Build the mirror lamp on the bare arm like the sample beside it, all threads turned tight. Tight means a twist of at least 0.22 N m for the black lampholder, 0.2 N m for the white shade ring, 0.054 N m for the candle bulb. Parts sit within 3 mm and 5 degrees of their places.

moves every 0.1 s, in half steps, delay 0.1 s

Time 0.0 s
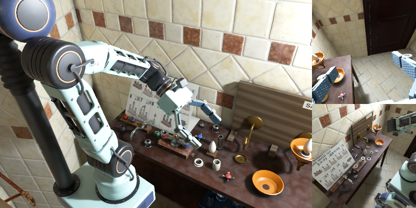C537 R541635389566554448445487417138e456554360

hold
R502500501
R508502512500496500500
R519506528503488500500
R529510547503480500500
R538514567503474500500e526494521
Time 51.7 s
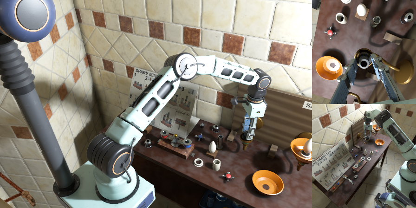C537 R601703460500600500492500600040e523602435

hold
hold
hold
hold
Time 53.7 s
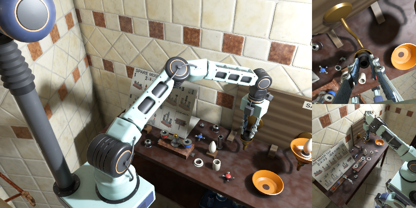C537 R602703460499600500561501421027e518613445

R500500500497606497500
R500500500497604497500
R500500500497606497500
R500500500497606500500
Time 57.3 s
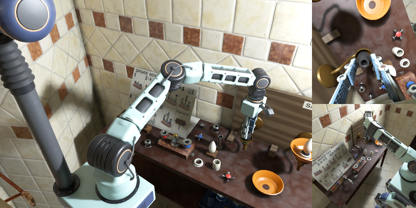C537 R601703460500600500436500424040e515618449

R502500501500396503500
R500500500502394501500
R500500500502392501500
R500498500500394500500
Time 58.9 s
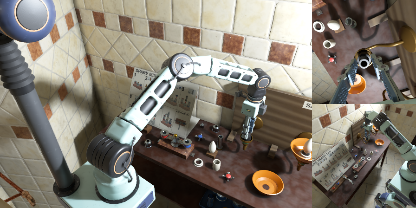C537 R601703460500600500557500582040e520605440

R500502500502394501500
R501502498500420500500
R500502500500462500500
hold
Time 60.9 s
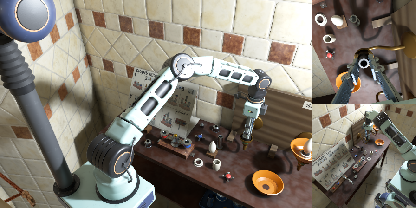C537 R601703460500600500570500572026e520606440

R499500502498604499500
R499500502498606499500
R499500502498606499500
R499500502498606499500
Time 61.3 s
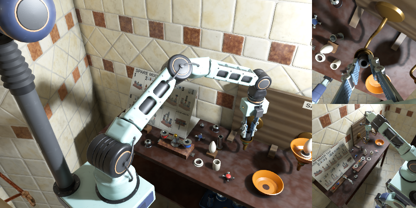C537 R601703460500600500599500510026e519608442

R499500502498608499500
R499500502498604499500
R499500502497606497500
R499500502497606497500
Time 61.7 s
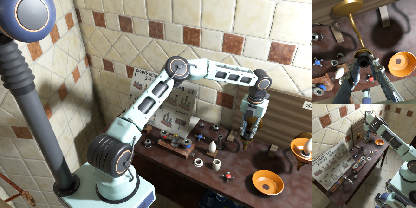C537 R601703460499600501576501435026e518612445

R499500502497606497500
R499500502497606497500
R499500502497606497500
R499500502497604497500
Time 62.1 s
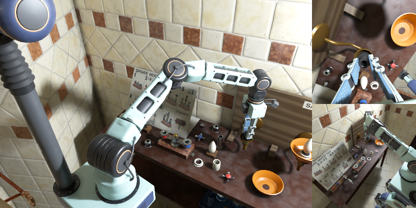C537 R601703460500600501494501400026e516616448

R499500502496606499500
R499500502497606500500
R499500502497608500500
R499500502497606500500
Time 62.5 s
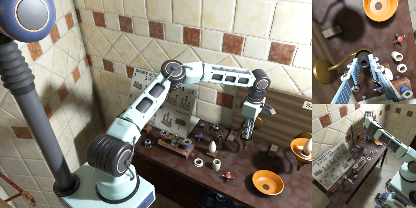C537 R601704460500600500424501435026e515619450

R499500502498606499500
R499500502500606500500
R499500502500606500500
R499500502498606499500
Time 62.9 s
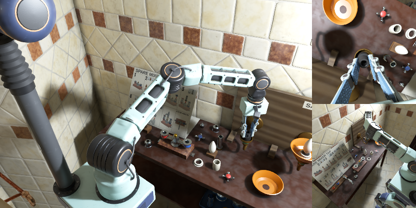C537 R602704460500600500401500511026e515622451

R499500502498606499500
R497500500498606499500
R497500500498606499500
R497500500498606499500
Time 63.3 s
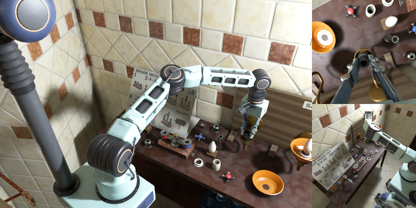C537 R602704460499600500431499572026e515624451

R497500500498582499500
R497500500498540499500
hold
hold
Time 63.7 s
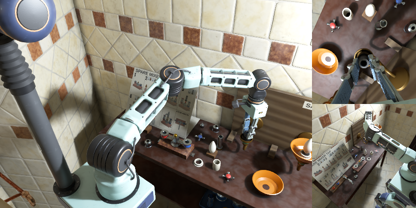C537 R602704460500600501472499596026e514625452

R497500500498500499513
hold
hold
R501500498
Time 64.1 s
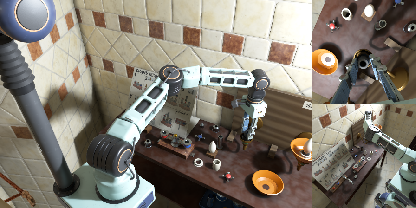C537 R601704461500600501473499596039e514625452

R501500498499492502500
R501498498499454502500e501502498
R501498498500414500500
R500498500500396500500
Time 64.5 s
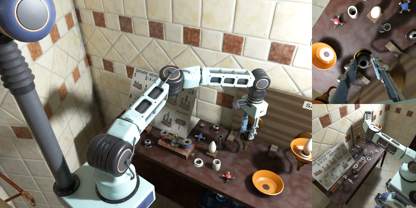C537 R601703460500600500450500587040e514626452

R500498500500396500500
R500498500502394501500
R500500500500394503500
R500500500499392502500
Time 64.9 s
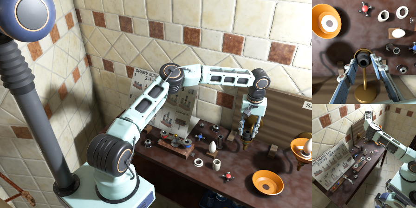C537 R601703460500600500403500524040e514623451

R500500500500396500500
R498500499502394501500
R500500500502394501500e500494497
R500500500500394500500
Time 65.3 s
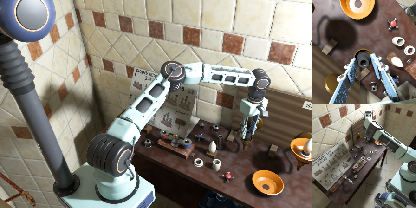C537 R601703460500600500415500447040e515620450

R500500500500394500500
R500498500500396500500
R501500498500394500500
R500500500500392503500
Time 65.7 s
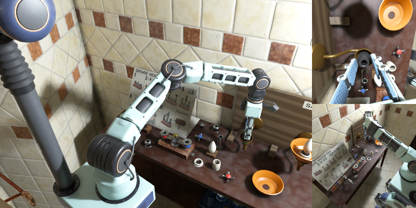C537 R601703460500600500480500402040e515617449

R500500500500394503500
R500500500500394500500
R500498500500394500500
R500500500502394501500
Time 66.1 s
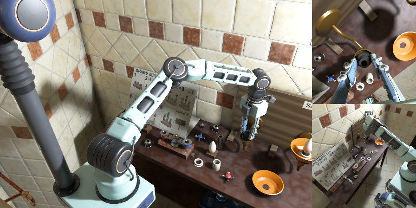C537 R601703460500600500565500424040e517613446

R503500500502394501500
R500500500500394500500
R500500500500394500500
R500502500500396503500
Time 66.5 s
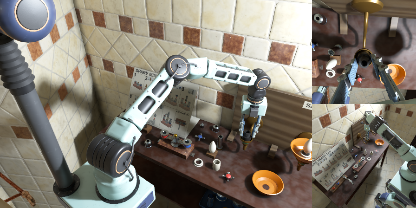C537 R601703460500600500599500485040e518610444

R500504500500400503500
R500502500500440500500
R500498500500480500500
hold
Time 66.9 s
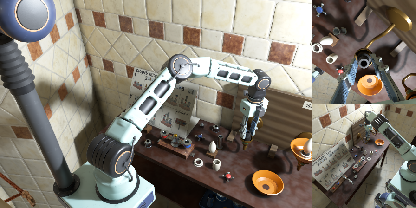C537 R601704460500600500591500541040e519608442

R500502500
hold
hold
R500500500500500500477
hold
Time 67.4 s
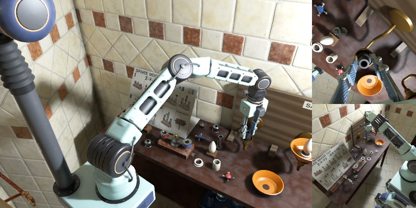C537 R601704460500600500591500542040e520608441

hold
hold
hold
hold
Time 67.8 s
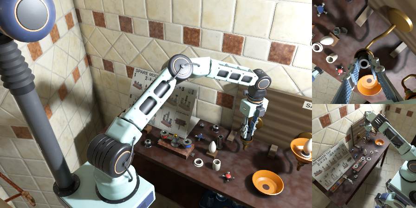C537 R601704460500600500591500542027e520608441

R500500500500522500500
R500500500501562498500
R500500500500586497500
R500500500500590497500
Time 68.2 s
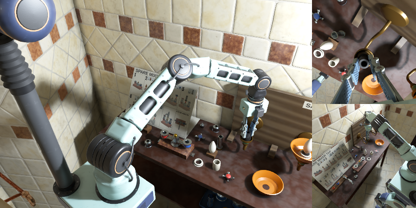C537 R601704460500600500598500521026e519609442

R500500500500580497500
R500500500500564497500
R500500500498552499500
R499500502498550499500
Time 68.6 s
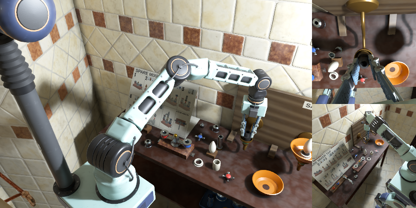C537 R601704460500600501591500459027e518612445

R499500502498550499500
R500500500500550500500
R498500499500552500500
R497500497500552500500
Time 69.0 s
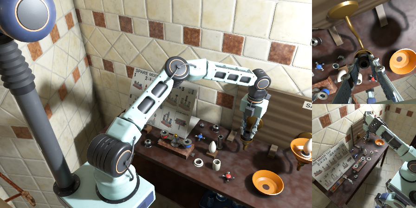C537 R602704461500600500574500433027e518613445

R497500500498540499500
R499500502500520500500
hold
hold
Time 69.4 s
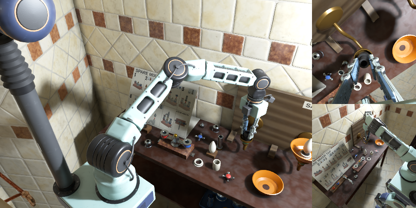C537 R601704460500600500554500416027e517614446

R500500500500502500540
R499500502500502500540
R499500502500502500540
R500500500500502500540
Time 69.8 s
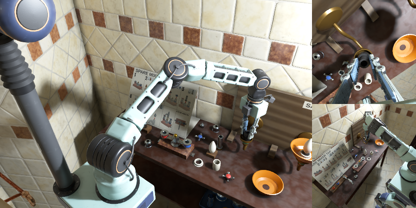C537 R601704460500600500553500415033e517614446

R501500498500502500540
R501500498500500500540
R501500498500500500540
R500500500500500500540
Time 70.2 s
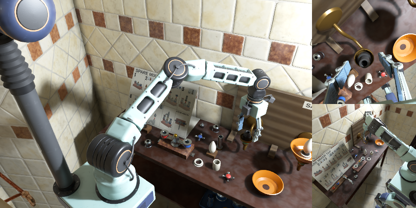C537 R601704460500600500552500415094e517614446

R500500500500500500536
hold
hold
hold
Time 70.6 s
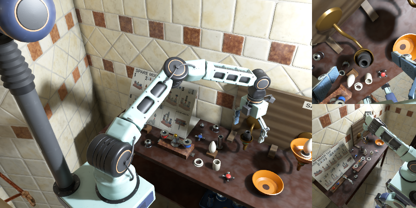C537 R601704460500600500552500415138e517614446

R500492500
R500474500
R502458491505500494500
R507452472511502483500
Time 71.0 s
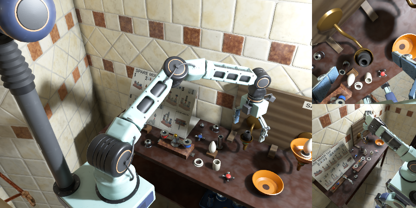C537 R602700460501600500552500415137e515610446

R509462451516504474500
R509486435518504471500e454436494
R512508428517504470500
R513518426517504470500
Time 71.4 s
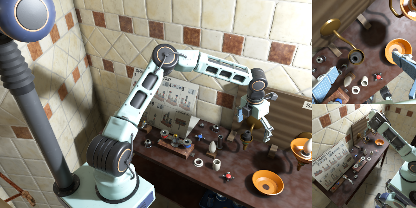C537 R603694450517598511550501414138e507599445

R513526430517504470500
R513532430517504470500
R510536434515504471500e527474457
R510538436515504471500e532502477
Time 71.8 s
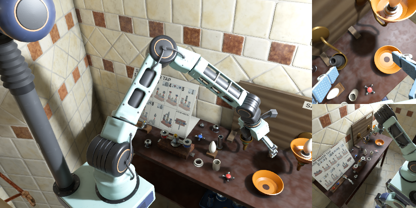C537 R606700433542588524547501412137e509587434

R511544442514504470500e537534502
R511550445515504469500e542566521
R513554452514504467500e547592531
R513556459514504467500e550606527
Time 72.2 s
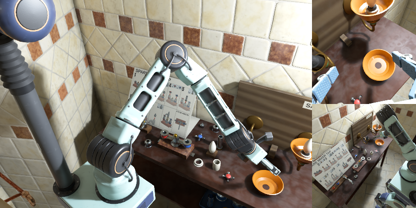C537 R608711419561573531544501410137e519600437

R509554466514504470500
R507542482510504478500
R502528494506502487500
R500512500
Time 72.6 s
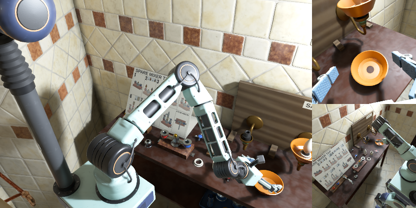C537 R610722413574558534542500409137e526618440

hold
hold
hold
R507514501
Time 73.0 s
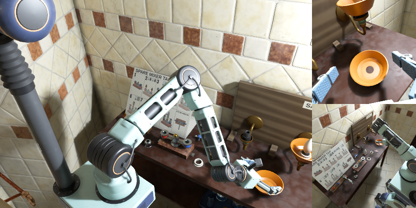C537 R610722413575557535542500409137e526618440

R516530500
R522542502
R523548506
R521544509
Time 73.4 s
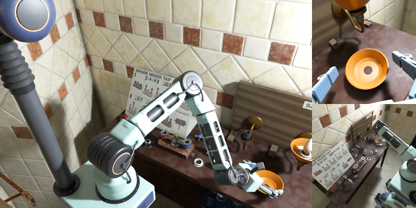C537 R614731414575557535542500409137e530626439

R517532508
R512524507
R509520505
R506510502
